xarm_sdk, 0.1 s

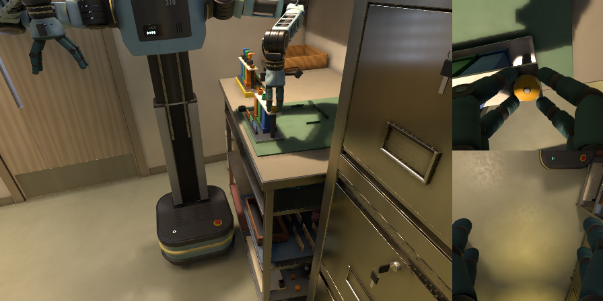R 303 -329 1209, 0 0 -100, 0 100 0, 112, tips 19 -66 131, 19 66 131, -19 66 131, -19 -66 131. L 377 335 1009, 0 -1 -100, 96 -28 1, 19, tips 19 17 131, 19 -18 131, -19 -17 131, -19 18 131. Base. Camera 1253 -18 1402, -84 16 -52, 22 97 -6
right.set_servo_cartesian([302.8, -328.8, 1209.2, -180.0, -0.1, 180.0])
right.set_gripper_position(850)
right.move_thumb(18.6, -65.8, 131.2)
right.move_index(18.6, 65.7, 131.2)
right.move_middle(-18.6, 65.7, 131.2)
right.move_ring(-18.6, -65.7, 131.2)
left.set_servo_cartesian([376.8, 334.6, 1008.7, 179.7, 0.3, 73.7])
left.set_gripper_position(146)
left.move_thumb(18.9, 17.4, 131.0)
left.move_index(18.6, -18.1, 131.0)
left.move_middle(-18.6, -17.2, 131.1)
left.move_ring(-18.6, 17.9, 130.9)
base.move(0.0, 0.0, 0.0)

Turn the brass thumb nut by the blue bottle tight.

left.set_servo_cartesian([376.8, 334.4, 1008.9, 179.7, 0.3, 108.1])
left.move_thumb(18.9, 17.2, 130.9)
left.move_index(18.6, -18.4, 131.1)
left.move_middle(-18.6, -17.1, 131.1)
left.move_ring(-18.6, 18.8, 131.0)
base.move(0.1, -0.1, 0.0)
